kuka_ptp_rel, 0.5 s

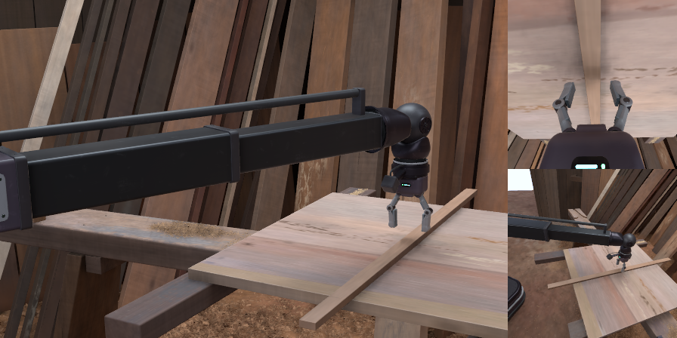R joints -17 306 286 0 -90 -24, 1075 316 100, 0 0 -100, -66 75 0, 52. Torso joints 485. Camera 358 -960 541, 30 93 -22, 95 -31 -2

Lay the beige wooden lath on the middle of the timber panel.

SET_torso({t1 50.1})
